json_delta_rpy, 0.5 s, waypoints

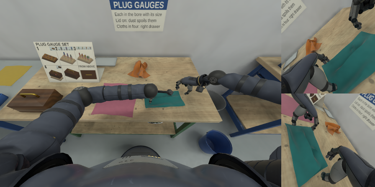R 522 -288 973, 1 1 -100, 75 66 1, 49, tips 15 15 124, 24 79 125, 7 79 125, -10 40 66, -21 39 60. L 493 -69 946, 0 0 -100, -100 9 0, 77, tips 15 -1 124, 24 -94 126, 6 -92 125, -10 -41 66, -22 -39 60. Base. Head 0 54. Camera 123 0 1493, 58 0 -81, 0 -100 0

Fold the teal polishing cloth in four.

{"right": {"position": {"x": -8.0, "y": -4.0, "z": 6.0}, "rotation": {"roll": -0.4, "pitch": -0.1, "yaw": 20.0}, "grip": 0.45, "thumb": {"thumb_x": 0.0, "thumb_y": 4.3, "thumb_z": 0.0}, "index": {"index_x": 0.0, "index_y": -3.7, "index_z": 0.0}, "middle": {"middle_x": 0.0, "middle_y": -1.9, "middle_z": 0.0}, "ring": {"ring_x": -0.1, "ring_y": 0.1, "ring_z": -1.4}, "little": {"little_x": 0.1, "little_y": 0.0, "little_z": -0.8}}, "left": {"position": {"x": 0.0, "y": -12.0, "z": -2.0}, "rotation": {"roll": 0.0, "pitch": 0.0, "yaw": -0.6}, "grip": 0.65, "thumb": {"thumb_x": 0.1, "thumb_y": -7.4, "thumb_z": 0.2}, "index": {"index_x": 0.0, "index_y": 6.4, "index_z": 0.1}, "middle": {"middle_x": 0.0, "middle_y": 8.3, "middle_z": 0.0}, "ring": {"ring_x": 0.0, "ring_y": 0.2, "ring_z": -0.8}, "little": {"little_x": 0.3, "little_y": 0.0, "little_z": 0.2}}, "base": {"forward": 0.2, "left": 0.0, "turn_left": 0.0}}
